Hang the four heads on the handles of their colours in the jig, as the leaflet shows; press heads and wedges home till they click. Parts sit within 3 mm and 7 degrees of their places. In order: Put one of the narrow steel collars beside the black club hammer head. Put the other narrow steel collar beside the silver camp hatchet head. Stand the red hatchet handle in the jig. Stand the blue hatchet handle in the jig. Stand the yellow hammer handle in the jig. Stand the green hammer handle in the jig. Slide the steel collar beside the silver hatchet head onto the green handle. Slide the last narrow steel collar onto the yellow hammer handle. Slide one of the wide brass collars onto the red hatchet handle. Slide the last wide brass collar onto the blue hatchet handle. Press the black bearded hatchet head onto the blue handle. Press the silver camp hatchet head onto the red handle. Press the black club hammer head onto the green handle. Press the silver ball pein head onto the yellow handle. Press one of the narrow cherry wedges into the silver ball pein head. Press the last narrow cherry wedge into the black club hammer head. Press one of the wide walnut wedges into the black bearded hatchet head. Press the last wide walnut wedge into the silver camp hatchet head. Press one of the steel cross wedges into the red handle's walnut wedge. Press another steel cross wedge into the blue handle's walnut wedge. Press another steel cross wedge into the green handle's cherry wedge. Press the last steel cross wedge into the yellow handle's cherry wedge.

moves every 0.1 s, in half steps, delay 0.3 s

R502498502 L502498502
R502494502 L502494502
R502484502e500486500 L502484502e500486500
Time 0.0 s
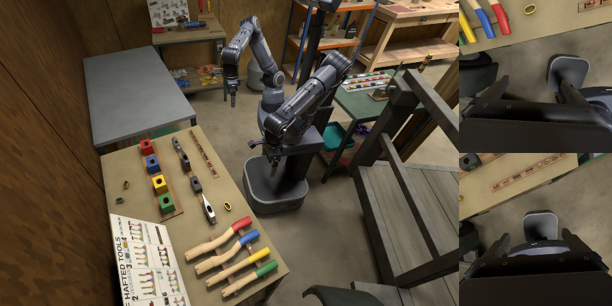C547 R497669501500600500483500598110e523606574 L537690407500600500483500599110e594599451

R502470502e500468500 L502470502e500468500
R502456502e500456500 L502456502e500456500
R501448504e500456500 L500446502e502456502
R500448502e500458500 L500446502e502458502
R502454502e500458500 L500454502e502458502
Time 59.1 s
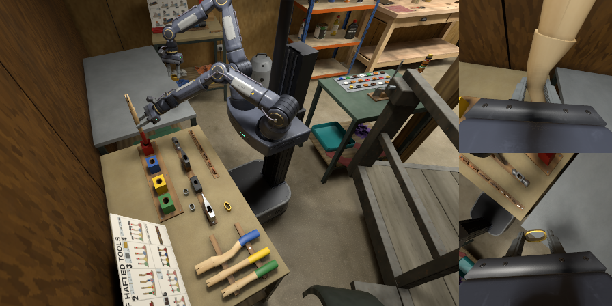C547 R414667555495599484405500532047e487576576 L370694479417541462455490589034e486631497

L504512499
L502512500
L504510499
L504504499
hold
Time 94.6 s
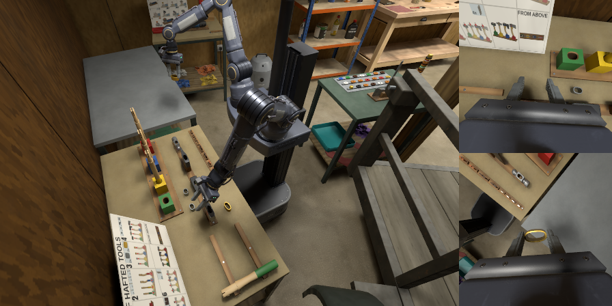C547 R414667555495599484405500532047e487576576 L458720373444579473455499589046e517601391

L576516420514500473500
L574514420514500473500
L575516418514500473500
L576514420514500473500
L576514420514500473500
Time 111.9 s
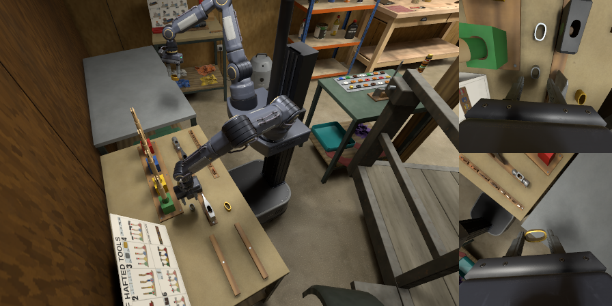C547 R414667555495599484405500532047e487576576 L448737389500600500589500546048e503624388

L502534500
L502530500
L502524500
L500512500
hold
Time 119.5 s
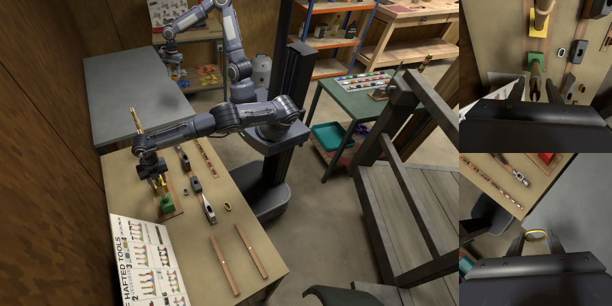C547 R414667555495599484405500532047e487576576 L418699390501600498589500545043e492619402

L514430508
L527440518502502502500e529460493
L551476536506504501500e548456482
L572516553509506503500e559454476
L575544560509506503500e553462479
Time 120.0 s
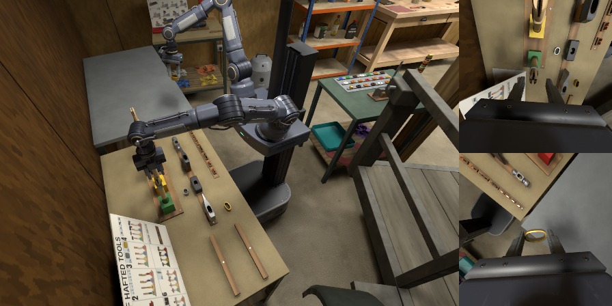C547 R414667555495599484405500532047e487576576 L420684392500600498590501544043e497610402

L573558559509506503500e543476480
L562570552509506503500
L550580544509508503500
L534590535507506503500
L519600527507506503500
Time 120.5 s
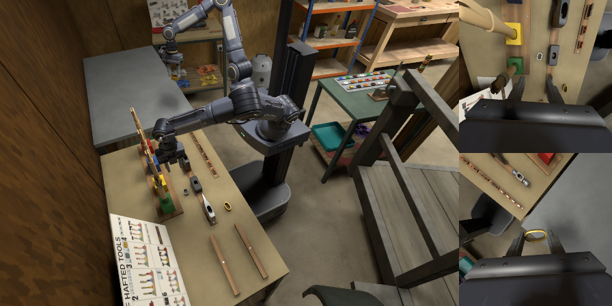C547 R414667555495599484405500532047e487576576 L438695406498600505592500539043e509601397

L501602518507506503500
L491602506507504503500
L481590497505502503500
L479576495502502502500
L481554495500502502500
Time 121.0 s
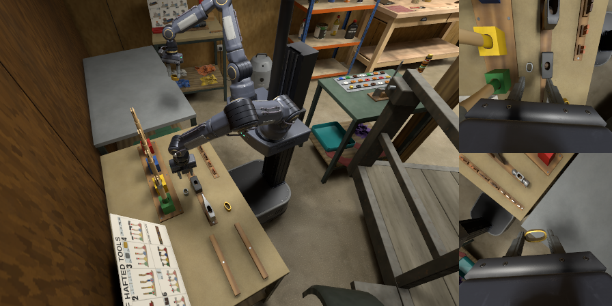C547 R414667555495599484405500532047e487576576 L441722412496599512594499534043e503613393

L487536496
L495516497
L500504500
hold
hold
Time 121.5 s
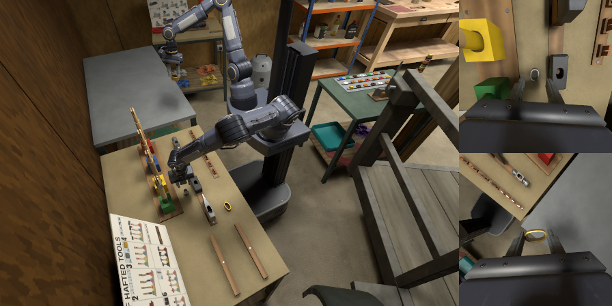C547 R414667555495599484405500532047e487576576 L437735411496599513594500533043e497625393

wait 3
L502514500
L502528500502502500500
L502538500
L502538498
L502538500
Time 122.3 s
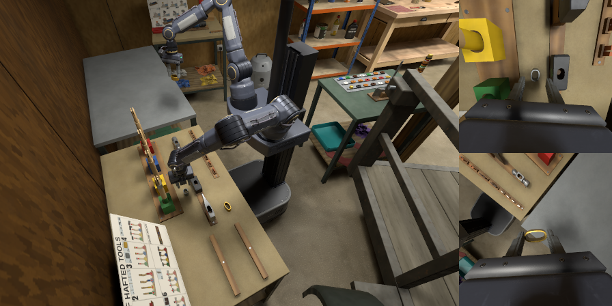C547 R414667555495599484405500532047e487576576 L437737412496599513594500533043e496627393

L502534500
L502530500
L502524500
L502514500
hold
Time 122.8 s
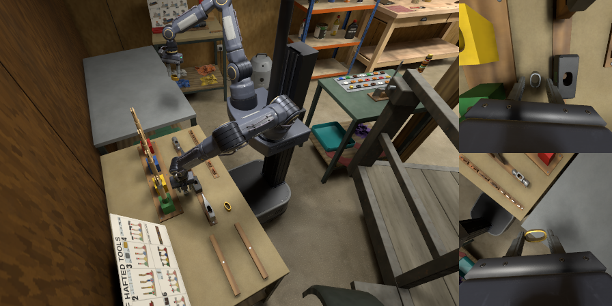C547 R414667555495599484405500532047e487576576 L437747412496599514595499532043e494635393

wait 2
L502498500500500500460
L502498500500500500460
L502498500500500500460
hold
L502498502500500502469
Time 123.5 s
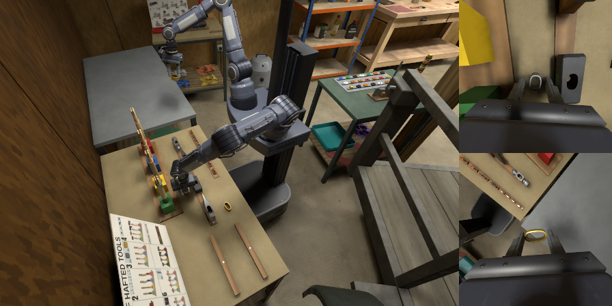C547 R414667555495599484405500532047e487576576 L437750411496599513595500533043e494636393

hold
hold
hold
hold
hold
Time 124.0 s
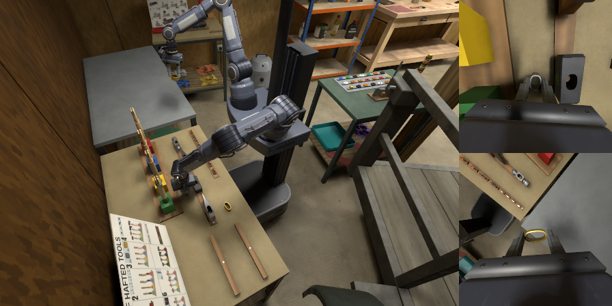C547 R414667555495599484405500532047e487576576 L437750411495599514595500533024e494636393

hold
L502480500
L502460502
L503434508500498500500e514452500
L505418515500496498500e517442503
L501400520500494498500e520432509
L498394525500494500500e520430513
L492392524500494500500
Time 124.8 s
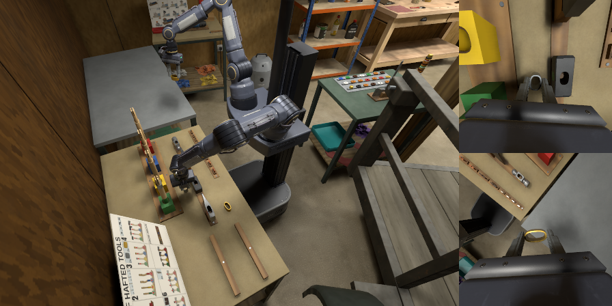C547 R414667555495599484405500532047e487576576 L437738413495599513594500534024e496626393

L485394521500494500500
L477394518500494500500
L470396515500494500500
L462396515
L458400513500496500500
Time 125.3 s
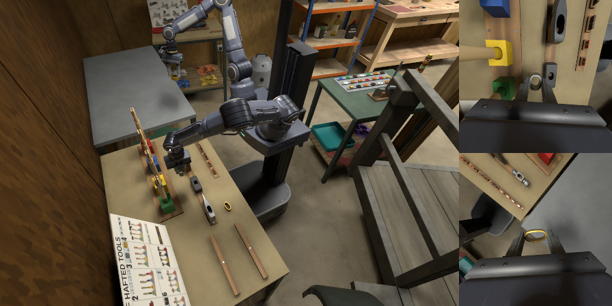C547 R414667555495599484405500532047e487576576 L434709419494599512592500539024e502609397

L453402510500496500500
L449404509500496500500
L450418506500496500500
L454430504500496500500
L466446502
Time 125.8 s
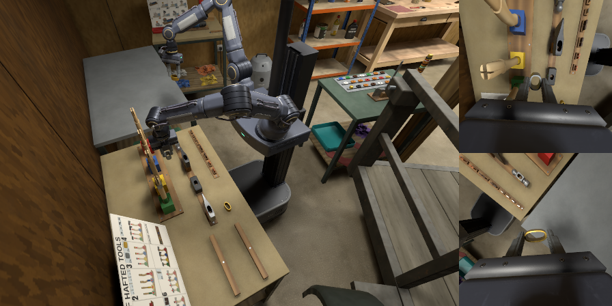C547 R414667555495599484405500532047e487576576 L421683422494599512590500543024e500602405

L478464502
L490484502
hold
L504498497
hold
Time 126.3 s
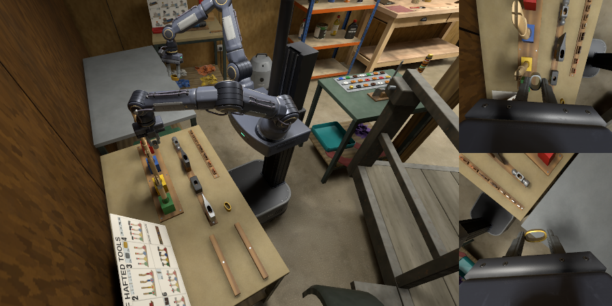C547 R414667555495599484405500532047e487576576 L413671423494599512590500545024e494604411

hold
hold
L502498500
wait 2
L488500492
L473500482
L462502480498502498500
L460504480
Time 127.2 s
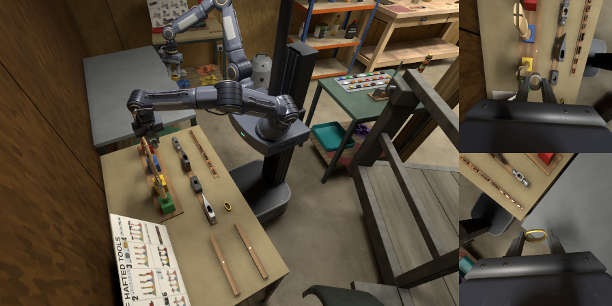C547 R414667555495599484405500532047e487576576 L413670423494599512590500545024e494605411

L475510486498500498500
L490516491
L499516496
L502514498
L504514497
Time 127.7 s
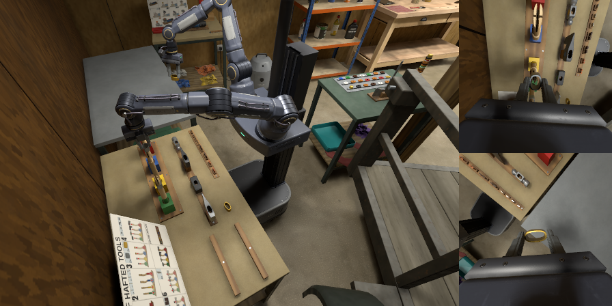C547 R413667555495599484405500532047e487576576 L404672419496599511590499544024e485614416

L504512499
L504506499
hold
hold
L502512500
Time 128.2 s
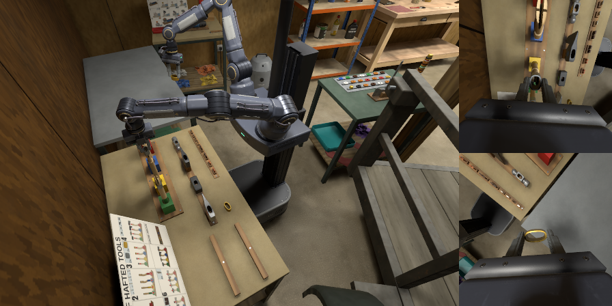C547 R414667555495599484405500532047e487576576 L403676418495599511590499544024e485615416

L502526500
L504538499
L504538499
L504534499
L504526499
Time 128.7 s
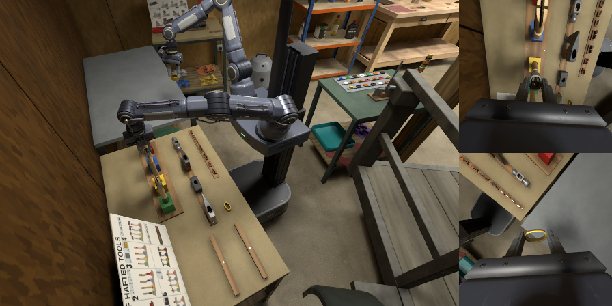C547 R414667555495599484405500532047e487576576 L403680418495599511590499544024e484617415

L504520499
L502512500
L502506500
hold
L504500499
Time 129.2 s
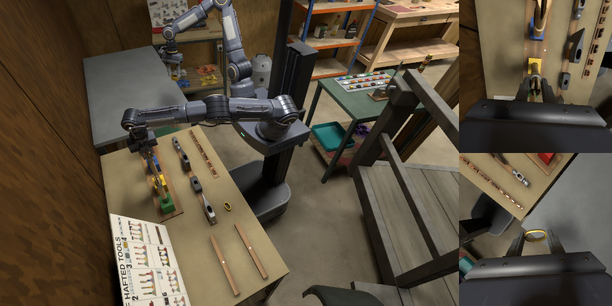C547 R414667555495599484405500532047e487576576 L403688418495599511590499544024e484619414

hold
L504500499500500500519
hold
hold
hold
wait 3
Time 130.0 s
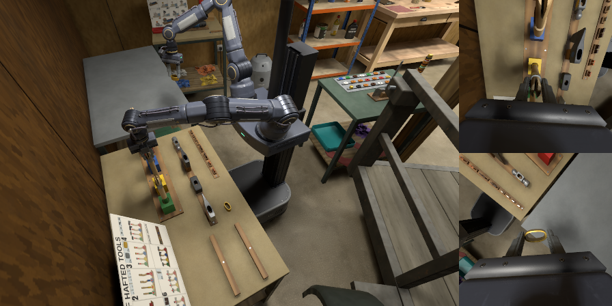C547 R414667555495599484405500532047e487576576 L403689418495599511590499544032e484619414

hold
R493496485500504500500 L502480500
R482494468498510502500 L502462500
R469492450498516502500 L502444500
R459492438498522502500 L506436497
R451490425496526503500 L515426493500498500500
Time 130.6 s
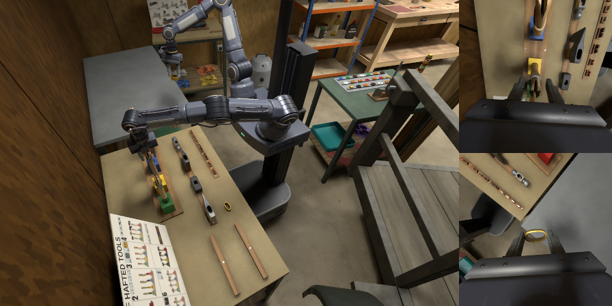C547 R412666553495599484406500534047e486576577 L403687418495599511590499544043e484618414

R445490416497528505500 L530424487500494500500e528464485
R442488412497528505500 L558444474500488502500e558446458
R442488412497530505500 L584470457502484502500e582434443
R442488412497530505500 L599486451502480502500e594434445
R442488412497530505500 L601494450502478500500e594442454
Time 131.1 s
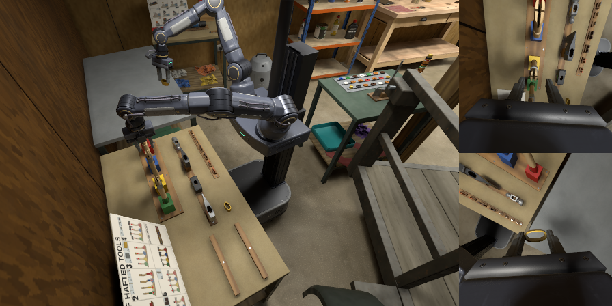C547 R399665535489598484415499553047e471583576 L407669417495599510588500547043e492608411

R443490414496530503500 L600498455502480500500e591452464
R443490414494530503500 L597498453502480500500
R443490416497530505500 L599498453500480500500
R443488418497528505500 L599498453500480500500
R451490427497524505500 L597498453502480502500
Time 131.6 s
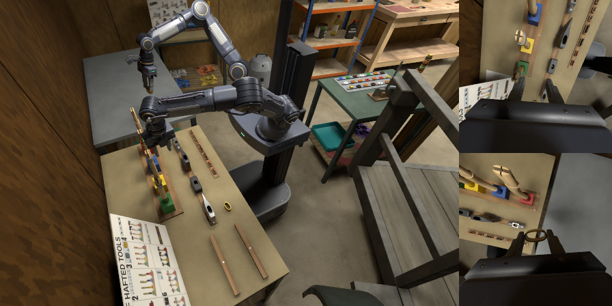C547 R383662512482597485433499574047e454590565 L432667404491599510578500562043e517592399

R457492438497522505500 L599498453502478502500
R470492454498516502500 L599498453502480500500
R481494471498512502500 L598498455502480500500
R492496487 L597498453500480500500
L597498453500480500500
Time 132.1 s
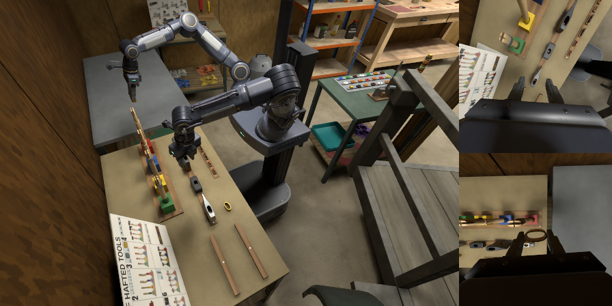C547 R369660493476596487452500588047e443597549 L458667390488599509565501576043e540582400

L596498455502480500500
L597498453502478500500
L596498455500480502500
L594498456500480502500
L586498459500482500500
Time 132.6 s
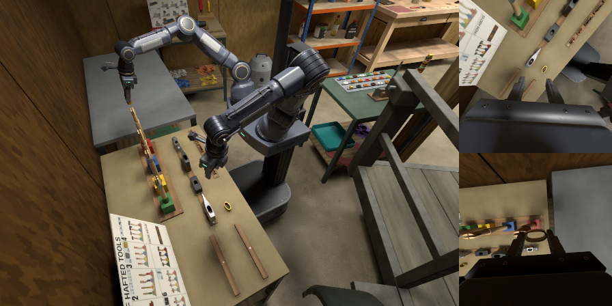C547 R367660490475596488455500589047e442598547 L483667377486599508549500587043e557576407

L573498465500484500500
L554498474500488500500
L540498483500492500500
L523500492
hold
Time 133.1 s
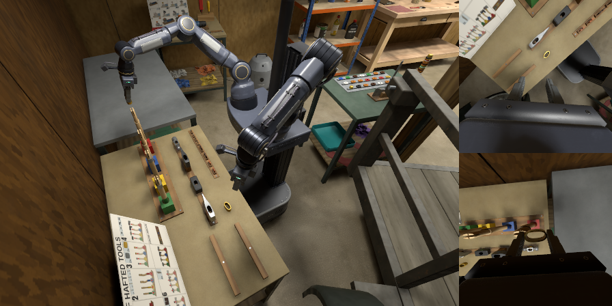C547 R367660490475596488455500589047e442598547 L504666367483598506535500594043e563573413

hold
L500498502
hold
hold
hold
hold
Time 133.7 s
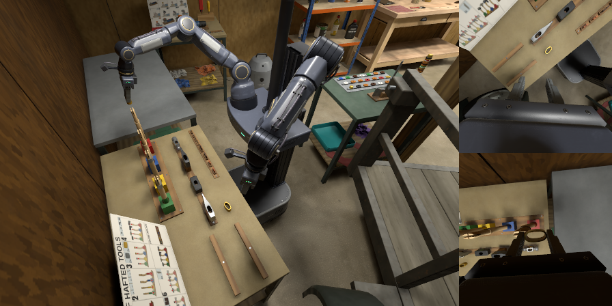C547 R367660490475596488455500589047e442598547 L509666364483598505532500595043e564573414

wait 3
R510500486
R517502471498498500500e496504490
R524502459498498502500e498502488 L502500502
R522504462498498502500
R518510473
R510516488
R504516499
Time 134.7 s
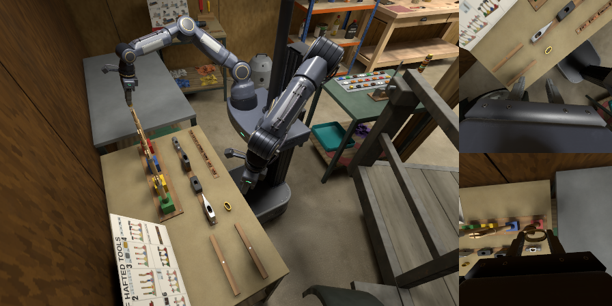C547 R370661484475596487454500589047e442598545 L509667364483598505532500595043e564573414

R502514502
R500514502
R500512502
hold
R502500502
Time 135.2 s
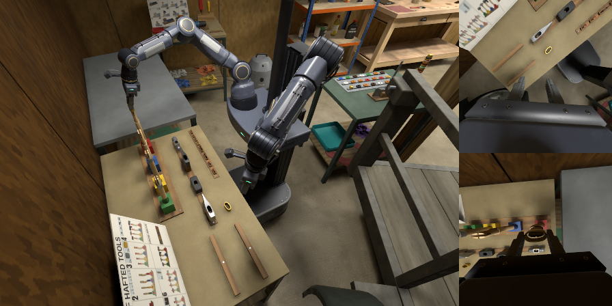C547 R372665481474596486454501589047e442599544 L509667364483598505532500595043e564573414

hold
R502498502
R502500502
R502512502
R502526502
R500534502 L500498502
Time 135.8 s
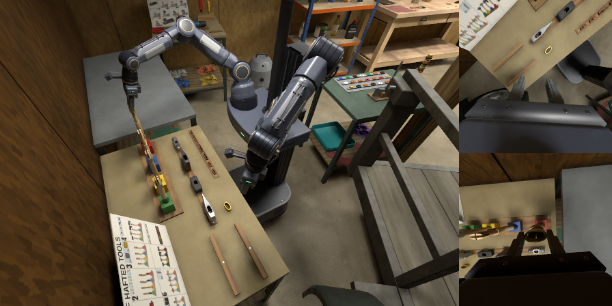C547 R372666481474596486454501589047e441599544 L509667364483598505532500595043e564573414

R503538504
R502540502
R502538502
R502532502
R502524502
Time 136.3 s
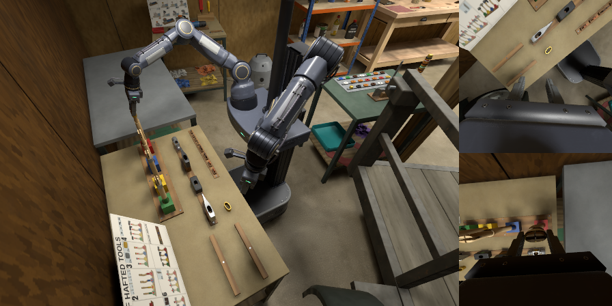C547 R372675481474596486454501589047e440601544 L509667364483598505532500595043e564573414

R502518502500498502500
R500514502
R503506504500500500500
hold
hold
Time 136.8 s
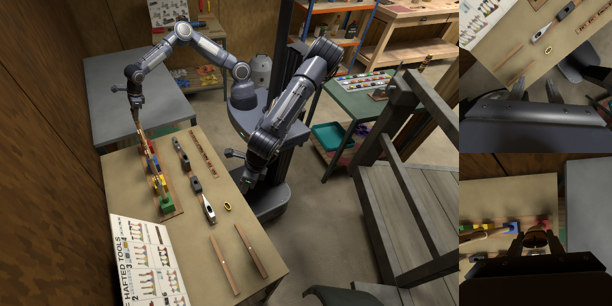C547 R372682481474596486453500588047e438603544 L509667364483598505532500595043e564573414

hold
R500500502500500500518
hold
hold
hold
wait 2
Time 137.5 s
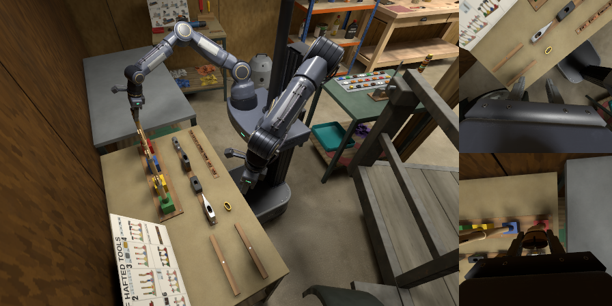C547 R372683481474596486454500589061e438603544 L509667364483598505532500595043e564573414

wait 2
R502480500
R502460500e505492505
R502442502
R501434504
R502428500
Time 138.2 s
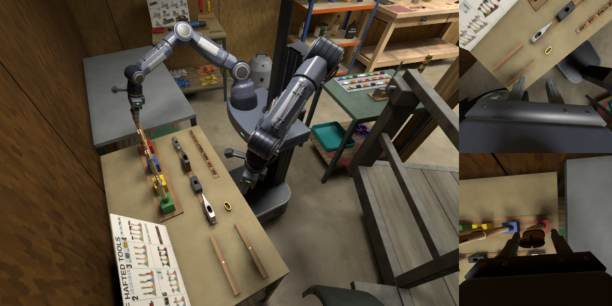C547 R372680481474596486454500589065e439602544 L509667364483598505532500595043e564573414

R506424497500498500500
R520418486500492500500
R538426475502486500500
R560462457502478500500
R578504444504470499500e507492493
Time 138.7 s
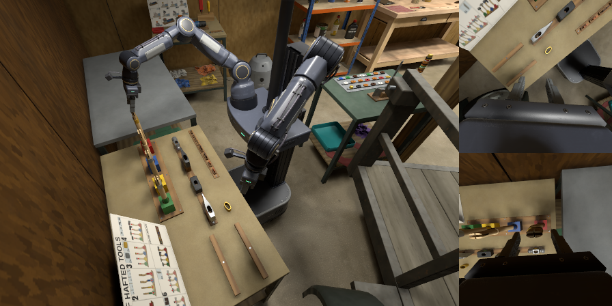C547 R372662480474596486452500588065e443596544 L509667364483598505532500595043e564573414

R583538439504466499500
R580550444504468499500
R580556444502470500500
R578554444502470498500
R580554444502470498500
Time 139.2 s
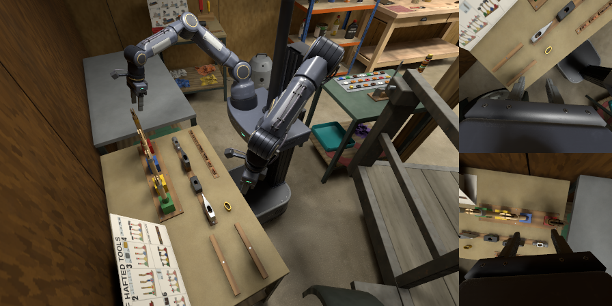C547 R387658468478596483435498576065e445594542 L509667364483598505532500595043e564573414

R580554444502470500500
R580554446504470499500e485522462
R580556446504468499500
R576554444502468500500
R578554446502470498500
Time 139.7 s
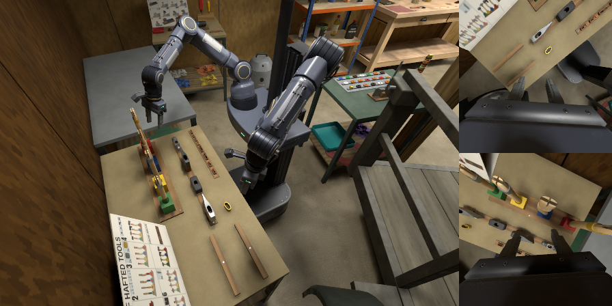C547 R410675451484597480415497552065e443597533 L509667364483598505532500595043e564573414

R578552446502470498500
R580554446504468499500
R578554446502470500500
R580556444502470500500e501544433
R576554446502470500500
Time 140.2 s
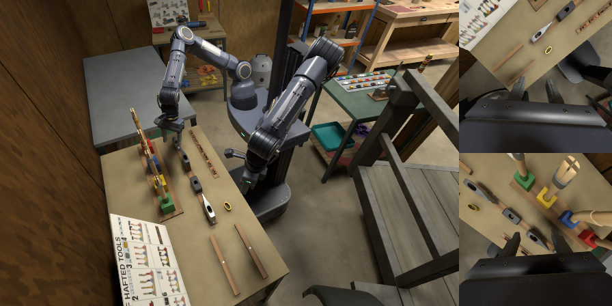C547 R431690435491598480403497526065e441604518 L509667364483598505532500595043e564573414

R578554446502470500500
R578552446502470500500
R578554446504468499500
R578554446504468499500
R576554448502470500500
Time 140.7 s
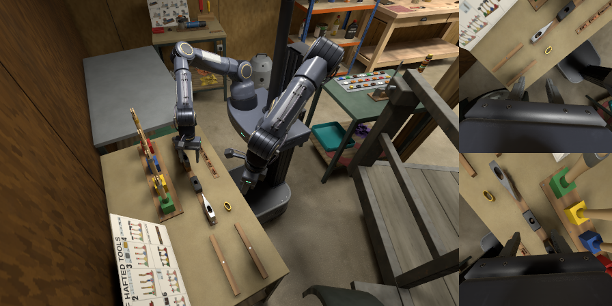C547 R449704422497598481400497501065e443612503 L509667364483598505532500595043e564573414

R578554448502470500500e534560435
R580554446502470498500
R578554446502470498500
R572552449502470500500
R567546454500474500500
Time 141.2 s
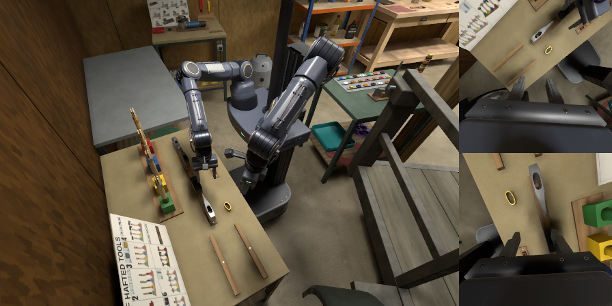C547 R470719406502599484404498472065e450626484 L509667364483598505532500595043e564573414

R556538462500478500500
R544528472500482500500
R533520480500488500500 L501498504
R516510489500494500500
hold
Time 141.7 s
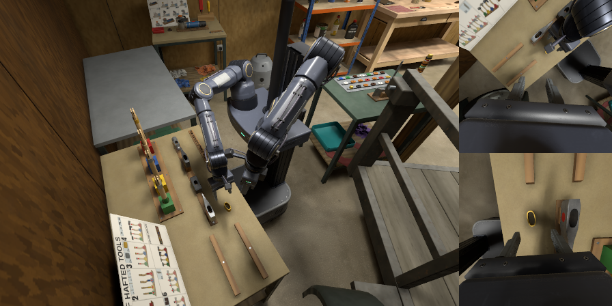C547 R489733392507599488415500447065e466644467 L509667364483598505532500595043e564573414

hold
hold
hold
hold
hold
R502498502
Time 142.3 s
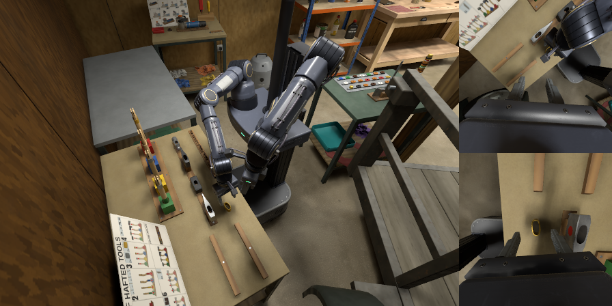C547 R492735390508599489417500444065e469646466 L509667364483598505532500595043e564573415

R502500502500500500481
R502512502
R500526500500498500500
R500538502
R500540502498498500500
R502540502
R500534500e508532499
R500530502e508532497
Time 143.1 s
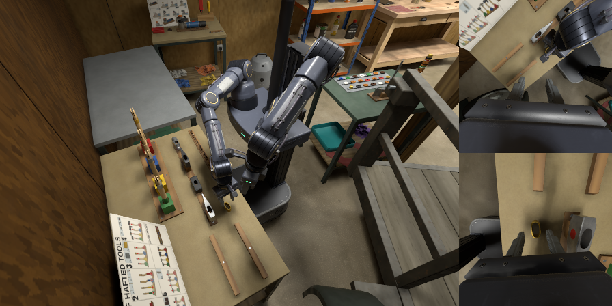C547 R492741389508599489418500443046e471651465 L509667364483598505532500595043e564573415

R498524502
R501514504
hold
hold
hold
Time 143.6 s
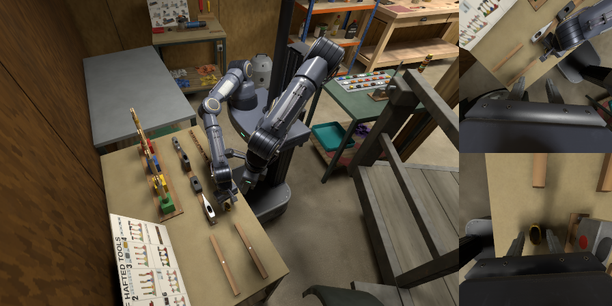C547 R492750389508599489418500443046e472657465 L509667364483598505532500595043e564573415

hold
R500498502500500500460
R500498502500500500460
R502498502500500500460
hold
R500498502500500500460
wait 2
